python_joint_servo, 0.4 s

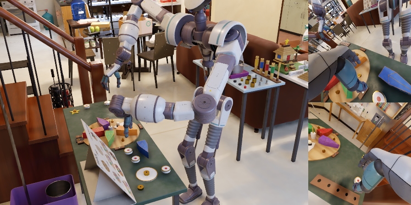R joints 30 113 -64 132 17 -29 95, 379 -541 964, 0 1 -100, 98 -21 0, 66, tips 21 15 154, 30 101 155, 6 101 154. L joints 70 24 -71 84 97 -84 -81, 599 -41 906, 1 -1 -100, 69 72 0, 77, tips 21 -9 153, 30 -106 155, 6 -107 154. Torso joints 547. Camera 1435 1262 1819, -56 -70 -43, -77 64 -3
right.servo_j([0.525, 1.965, -1.109, 2.305, 0.288, -0.498, 1.651])
right.gripper.move(0.066)
right.move_thumb(0.021, 0.015, 0.154)
right.move_index(0.030, 0.101, 0.155)
right.move_middle(0.006, 0.101, 0.154)
left.servo_j([1.224, 0.413, -1.236, 1.465, 1.695, -1.471, -1.406])
left.gripper.move(0.077)
left.move_thumb(0.021, -0.009, 0.153)
left.move_index(0.030, -0.106, 0.155)
left.move_middle(0.006, -0.107, 0.154)
torso.move(0.547)

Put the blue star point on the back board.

right.servo_j([0.527, 1.967, -1.110, 2.306, 0.287, -0.497, 1.652])
right.move_thumb(0.021, 0.014, 0.154)
left.servo_j([1.299, 0.385, -1.356, 1.425, 1.725, -1.787, -1.931])
left.move_middle(0.006, -0.107, 0.155)
